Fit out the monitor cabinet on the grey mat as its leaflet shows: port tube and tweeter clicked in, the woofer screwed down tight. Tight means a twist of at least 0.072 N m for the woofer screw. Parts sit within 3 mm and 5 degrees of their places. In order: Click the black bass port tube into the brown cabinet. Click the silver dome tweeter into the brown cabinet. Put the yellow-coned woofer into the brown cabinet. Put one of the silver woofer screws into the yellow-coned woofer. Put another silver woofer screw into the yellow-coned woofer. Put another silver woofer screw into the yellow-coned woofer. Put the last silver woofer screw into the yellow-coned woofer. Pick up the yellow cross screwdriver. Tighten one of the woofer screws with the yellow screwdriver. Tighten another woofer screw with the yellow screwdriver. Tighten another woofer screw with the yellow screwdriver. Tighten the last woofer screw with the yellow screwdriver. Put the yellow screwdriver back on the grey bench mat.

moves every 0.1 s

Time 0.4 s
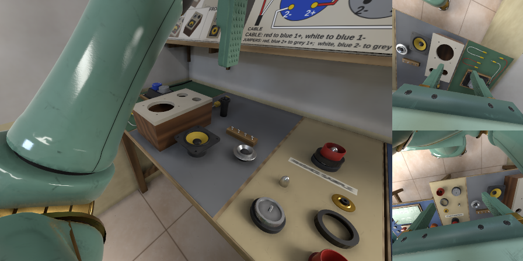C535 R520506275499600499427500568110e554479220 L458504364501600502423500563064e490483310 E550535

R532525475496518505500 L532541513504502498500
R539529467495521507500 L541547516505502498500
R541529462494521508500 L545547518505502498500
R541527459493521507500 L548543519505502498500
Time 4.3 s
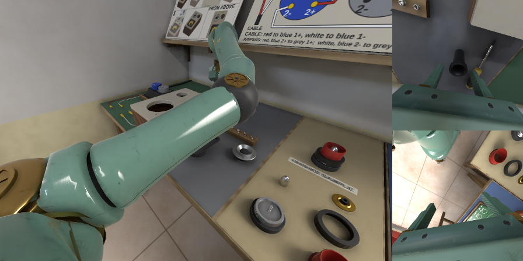C535 R567537222500600500503500600110e602508164 L532558392519597518431500572064e517525313 E550535

L499499500500500500460
L500499499500500500460
hold
hold
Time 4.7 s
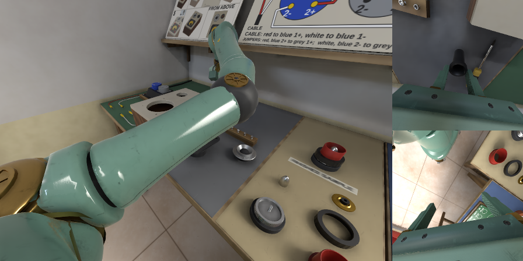C535 R567537222500600500503500600110e602508164 L532558392519597518431500572039e517525313 E550535

hold
hold
L499492500
L498483499500501500500
L494468496500504500500
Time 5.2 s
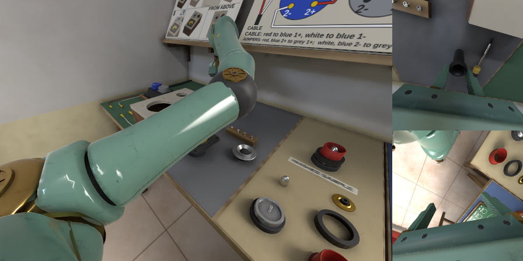C535 R567537222500600500503500600110e602508164 L532555392519597517431500573039e516523313 E550535

L489456492499508500500
L479449487499513500500
L470448482500516500500
L465453477500517500500
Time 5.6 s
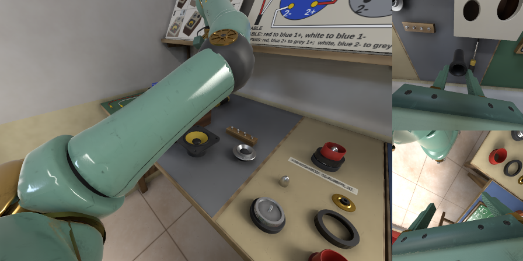C535 R567537222500600500503500600110e602508164 L522533386522597514447500585039e511509312 E550535

L462460473500516501500
L460471471499516501500
L460482471499516500500
L468498476500514500500
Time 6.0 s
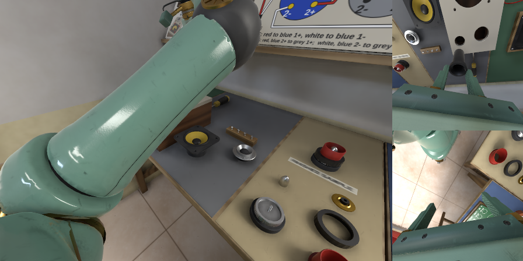C535 R567537222500600500503500600110e602508164 L506522375525596509468500595039e509499307 E550535

L480511483500512500500
L491516491499507501500
L496514497
L498507499
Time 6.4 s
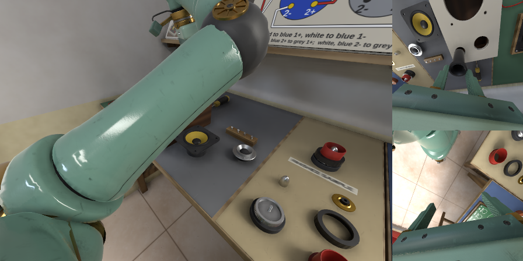C535 R567537222500600500503500600110e602508164 L503528372525597506476500597039e512502306 E550535

hold
hold
L500500500
hold
hold
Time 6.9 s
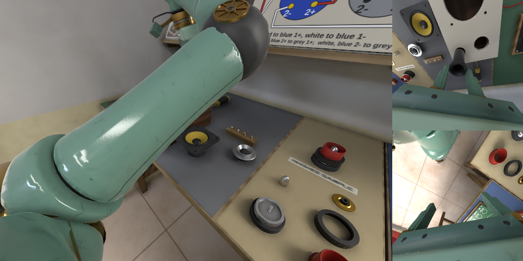C535 R567537222500600500503500600110e602508164 L503528372525597506476500597039e512502306 E550535

L499499499
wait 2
L499502501
L499506501
L499508501
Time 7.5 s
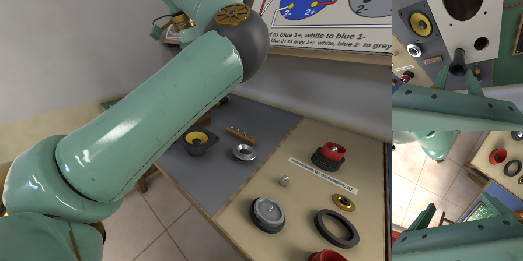C535 R567537222500600500503500600110e602508164 L503530372525597506476500597039e512503306 E550535

L500508500
L499511500
L499515499
L500517499
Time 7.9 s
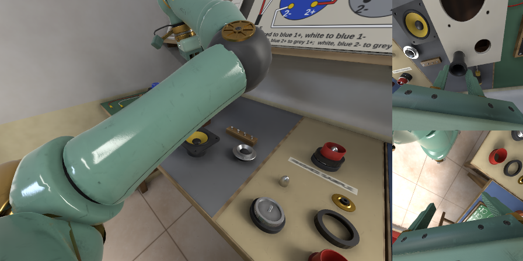C535 R567537222500600500503500600110e602508164 L503536372525597506476500597039e514507306 E550535

L500516499
L499516499
L499517499
L500516499
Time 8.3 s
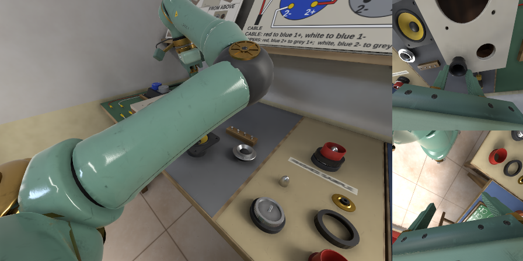C535 R567537222500600500503500600110e602508164 L503543372525597506476500597039e517513307 E550535

L500515499
L499511499
L499508499
L499505499
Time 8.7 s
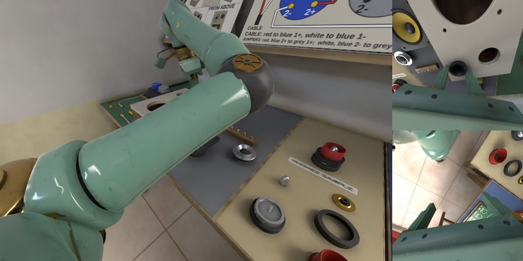C535 R567537222500600500503500600110e602508164 L503547372525597506476500597039e518516307 E550535

L499504500
L499503500
hold
L500502499
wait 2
L499500499
L499498499
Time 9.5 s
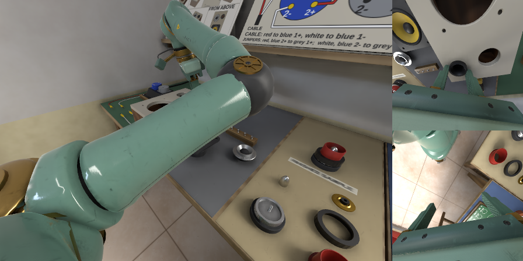C535 R567537222500600500503500600110e602508164 L503548372525597507476500597039e518517307 E550535

hold
L500497499499501500500
hold
hold
L499499499500500500500
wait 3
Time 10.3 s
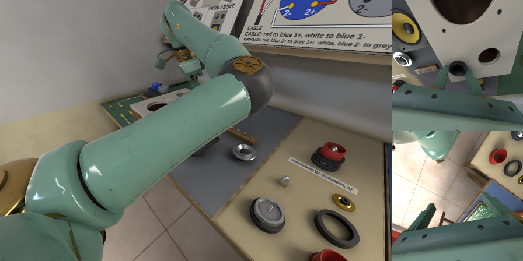C535 R567537222500600500503500600110e602508164 L502548372525597507476499597039e518517307 E550535

L500499499500500500514
hold
hold
hold
L499499500
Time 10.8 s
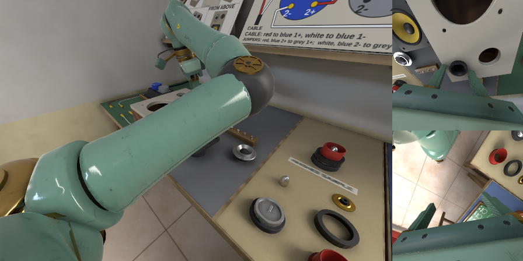C535 R567537222500600500503500600110e602508164 L503548372525597507476499597053e519517307 E550535

L499493500
L499486499
L500482497498494499500
L501481495496485499500
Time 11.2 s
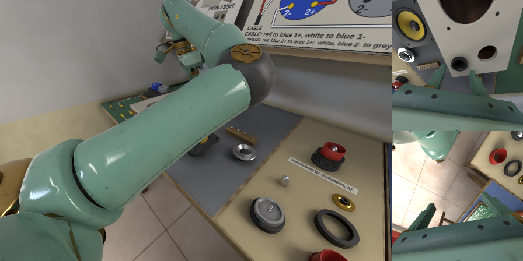C535 R567537222500600500503500600110e602508164 L503542372525597506470502596053e517513306 E550535

L502482490494478498500
L503483485493475498500
L503487486495479498500
L502493492497485499500
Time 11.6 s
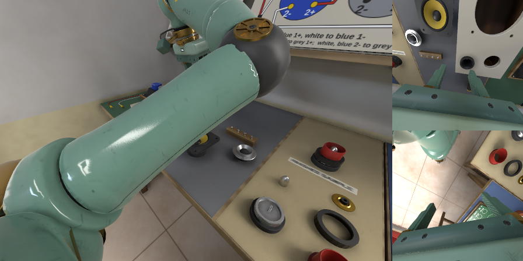C535 R567537222500600500503500600110e602508164 L504537367525597506444509583053e517507301 E550535

L501498497498493500500
L500499499499498500500
hold
hold
hold
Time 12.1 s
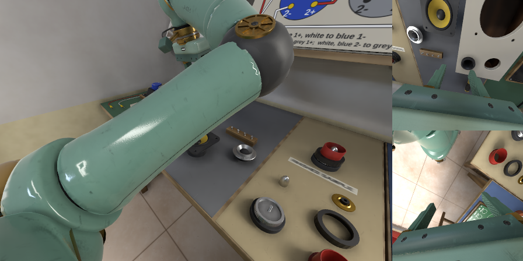C535 R567537222500600500503500600110e602508164 L504536366525597506439510579053e517506300 E550535

R499497499 L499497500
R499493499e498494498 L498493499e497493499
R498489499e496489497 L498488499e495488497
R498485498501500499500e494484495 L498484498e494484496
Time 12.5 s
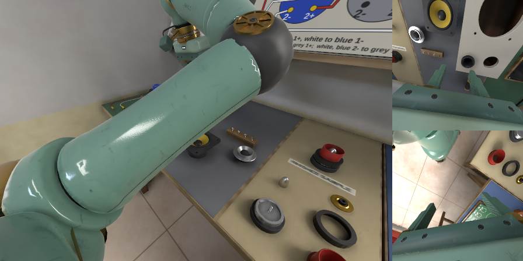C535 R568537222500600500503500600110e603508164 L505535367525597506439510579053e518506301 E550535

R499482499e493481494 L499482499e492481496
R499478499e491477494 L499477499500500499500e491477495
R498474499e491475495 L498474499e489476496
R499473500e490474495 L499473499e490474496
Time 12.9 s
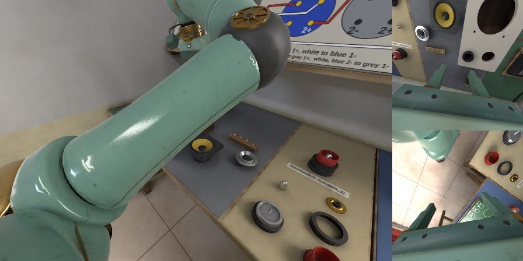C535 R572536225501600500503499600110e603508165 L509534370526596506439511579053e517506302 E550535

R499477499e491476495 L499476499e491477496
R499480499e492478495 L499479500501500500500e492480496
R500481500e493479495 L500481500e492481496
R499480500e493479496 L499480500e492480497
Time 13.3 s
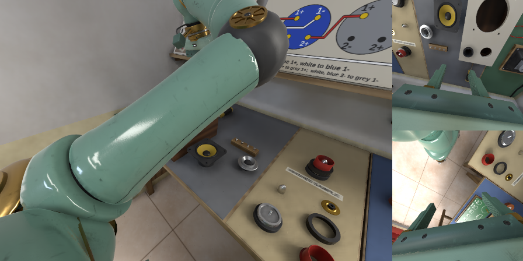C535 R575536228501600500503500600110e603506166 L512534373525596507439510579053e517504303 E550535

R499478499e492477495 L499478500e491478497
R499478499e492477495 L499478499e491479497
R500480499e493479496 L500480499e492481498
R500481500e493479496 L500481500e492481498
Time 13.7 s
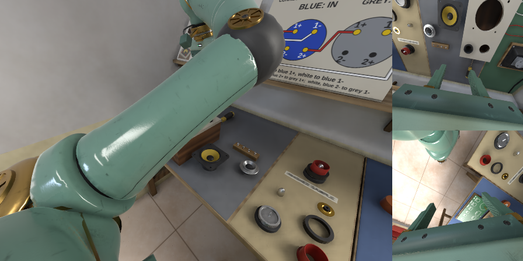C535 R580536232501600500503500600110e604507168 L516535377525596507439510579053e518506306 E550535

R500480500e493478497 L499480500e491480498
R499480500e493478497 L499479499e492480498
R499479500e493478496 L500479500e492480498
R500480499e493478496 L500480500e492480499
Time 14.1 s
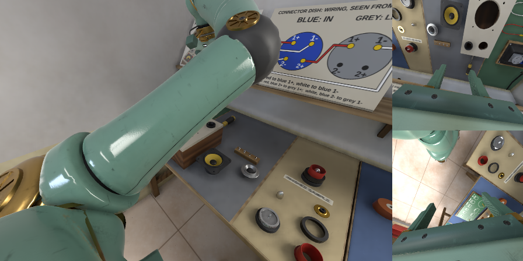C535 R583537235501600500503500600110e604505169 L520535379526596507439510579053e517505308 E550535

R500479499e493477496 L499479500e491479499
R500476500e493476497 L499477500e490478499
R499477500e493477497 L499478499e491479499
R499482500e494479497 L500482500e493482499
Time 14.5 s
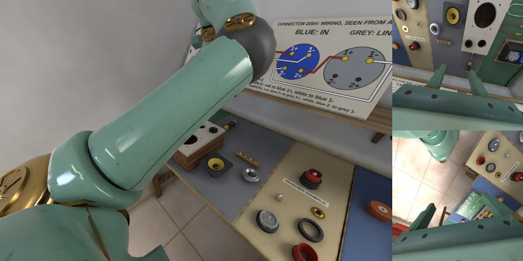C535 R587537238501600500503500600110e605506171 L524536383526596507439511579053e517506311 E550535

R500482500e494479497 L501481500e493481499
R500479500e494477498 L500478500500500500500e491479500
R500477499e493476498 L499478499e491479500
R500478500e494477498 L499479500e492480500
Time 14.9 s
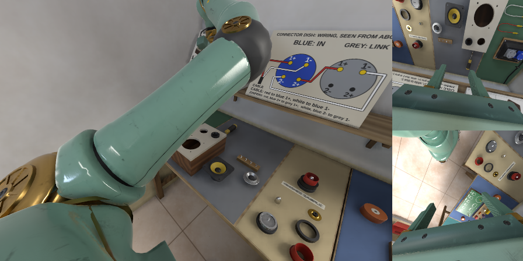C535 R591538241501600500503500600110e606505173 L527536385525596507439511579053e517507313 E550535

R500479500e494477498 L500479500e492480500
R500479500e494476498 L500478500e492479500
R500478500e494476498 L500478500e492479500
R500477500e494475498 L500478500500500500500e491479501
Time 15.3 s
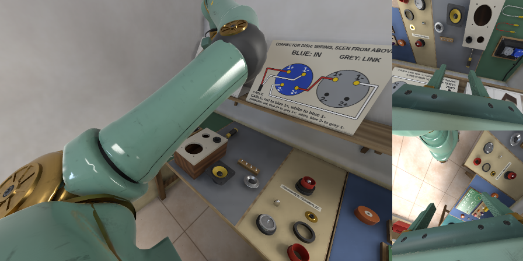C535 R594538243501600500503500600110e607505175 L530537388525597507439511579053e517508316 E550535

R500478500e494476499 L500479500e492480501
R500480500e495478499 L500480500e493481501
R500483500500500500500e496480499 L500483500e494483501
R500487500e497482499 L500487500e496486501
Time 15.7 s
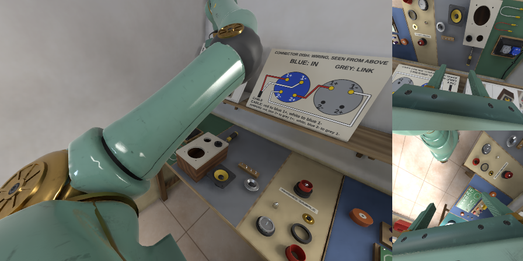C535 R597539246501600500503500600110e607505177 L533538391525597506439511579053e516509318 E550535

R500491500e498487499 L500491500e497491501
R500495500e499493499 L500495501
hold
L500499500500500500500
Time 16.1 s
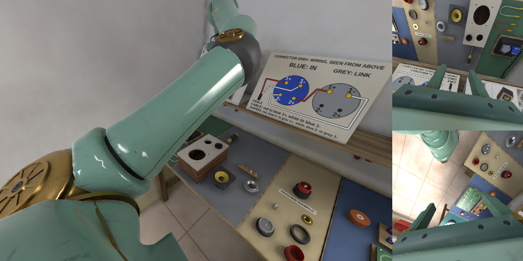C535 R597541247501600500503500600110e607504177 L534540392525597506439511579053e516509319 E550535

hold
hold
hold
B501503500
B503510501
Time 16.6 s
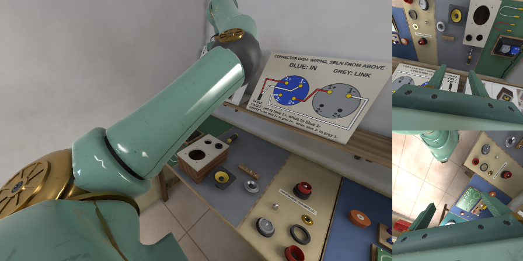C535 R597541247501600500503500600110e607504177 L534540392525597506439511579053e516509320 E550535

B507519501
R498499503 B510528501
L499501503 B513538502
B516546503
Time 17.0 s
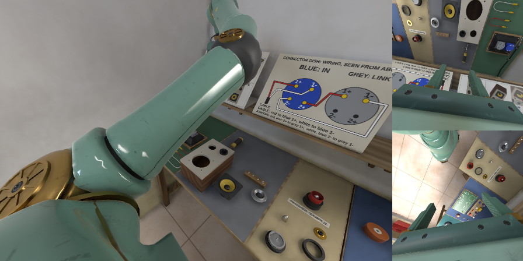C535 R597541247501600500503500600110e607504177 L534540392525597506439511579053e516509320 E550535

B518553503
B520558503
B522562503
B523566504
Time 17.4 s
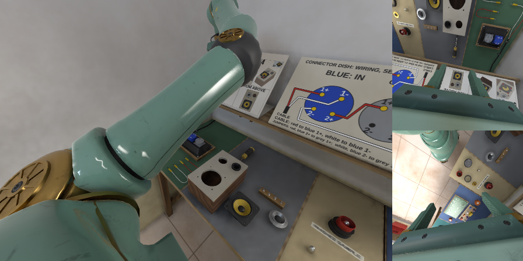C535 R597541247501600500503500600110e608504173 L534540392525597506439511579053e518509316 E550535

B523567504
B522566504
B521563504
B521560503
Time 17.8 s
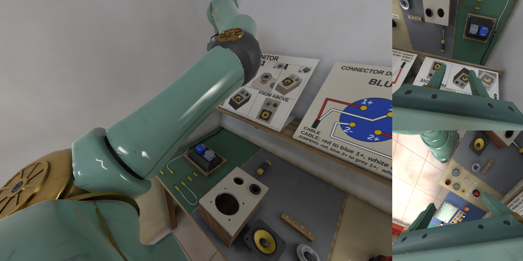C535 R597541247501600500503500600110e608504173 L534540391525597506439511579053e518509316 E550535

B520555503
B517549503
B514542502
B511533502
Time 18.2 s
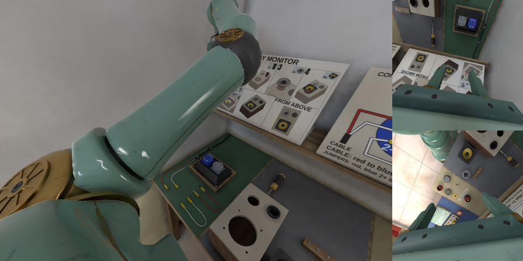C535 R597541246501600500503500600110e608504174 L534540391525597506439511579053e517509317 E550535

B508523501
R501500497500500501500 B505513501
hold
hold
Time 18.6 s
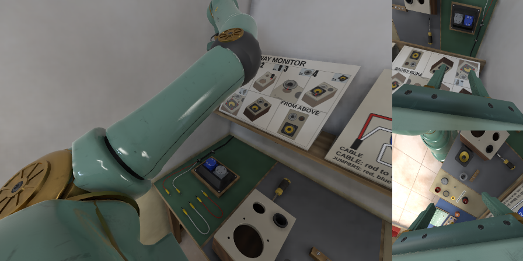C535 R597541246500600500503500600110e607504177 L534540391525597506439511579053e516509319 E550535

hold
hold
hold
hold
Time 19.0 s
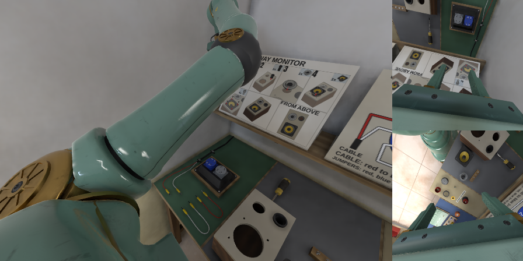C535 R597541246500600500503500600110e607504177 L534540391525597506439511579053e516509319 E550535

hold
E499501
E485507
E458518
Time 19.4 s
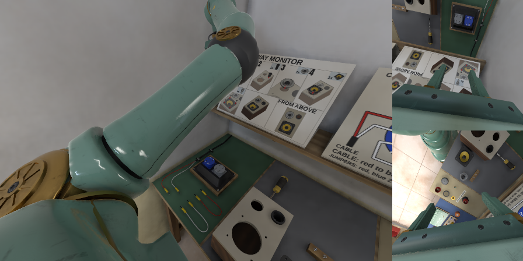C536 R597541249500600500500500600110e609504180 L530540393525597507437511577053e514509320 E549536

E424533
E392548
E370558
E361561
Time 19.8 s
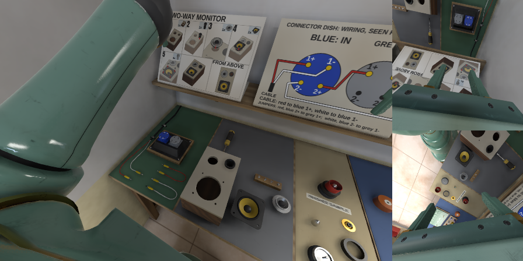C547 R578537292500600500457500590110e618500234 L456535392520597517410511542053e473505319 E523547

E368558
E390549
E423534
hold
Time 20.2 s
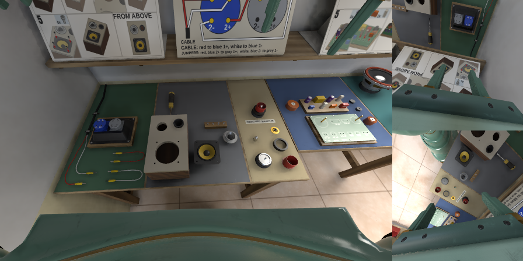C557 R546533321500600500424500565110e606496286 L393532362511597523401511501053e438501304 E499558

hold
hold
hold
hold
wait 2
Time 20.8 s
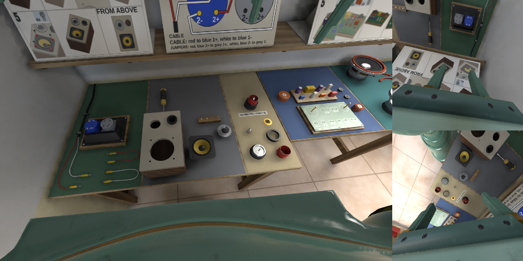C559 R540533325500600500420500560110e603496293 L385532356509597524401511495053e434501300 E495559

R499511501500502500460
R498526503500504500460
R497544506500505500477
R496557507500505500500
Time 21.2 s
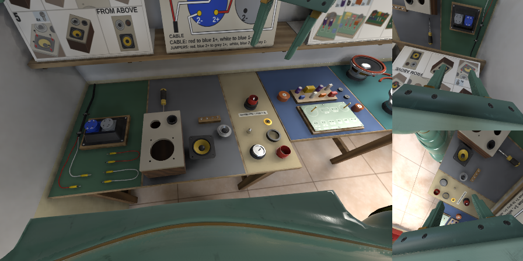C559 R539543326500600500422500563066e604501296 L385532356509597524401511495053e434501300 E495559

R495565508500505500500
R495566508501505500500
R495567508501505500500
R495567508500505500500
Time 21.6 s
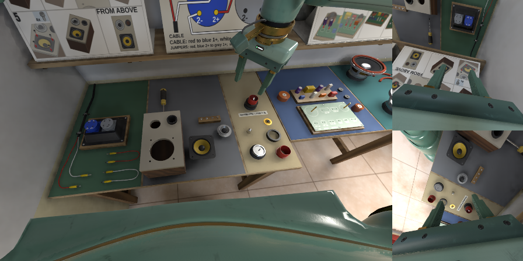C559 R537571329501600500427501569066e604516301 L385532356509597524401511495053e434501300 E495559

R495567508500505500500
R496567508501505500500
R496567508501505501500
R496567508501505501500
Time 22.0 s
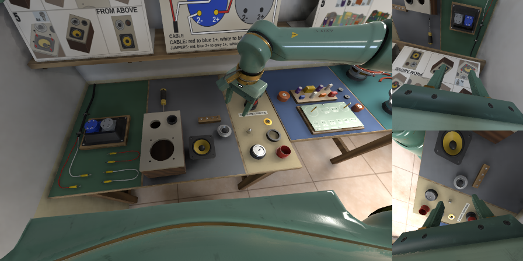C559 R535603333500600499433501574066e601531305 L385532356509597524401511495053e434501300 E495559

R496567507501505500500
R496565507501505500500
R497557505501505500500
R499547503501504500500
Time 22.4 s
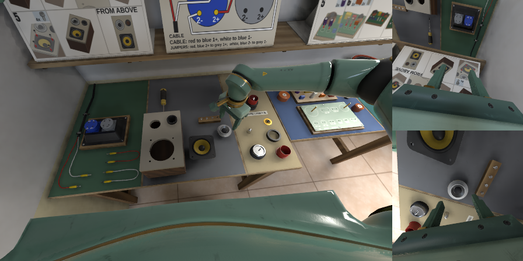C559 R533628335500600499439501579066e595546307 L385532356509597524401511495053e434501300 E495559

R500532502501503500500
R500519501
R501508501
hold
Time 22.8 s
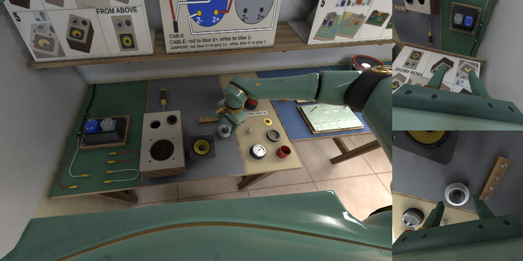C559 R533636335500600499440501580066e593552307 L385532356509597524401511495053e434501300 E495559

R500500500
hold
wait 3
R499503498
R497507497
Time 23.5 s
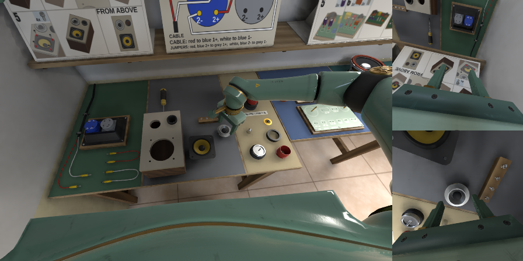C559 R533636335500600500440500580066e593552307 L385532356509597524401511495053e434501300 E495559

R498510497
R499511498
R500508499
R500504499
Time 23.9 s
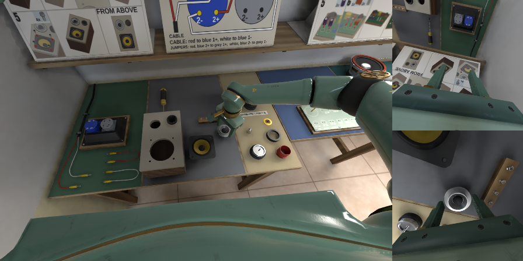C559 R532641335500600500440500580066e592555306 L385532356509597524401511495053e434501300 E495559

R500501500
hold
hold
R500500499501500500460
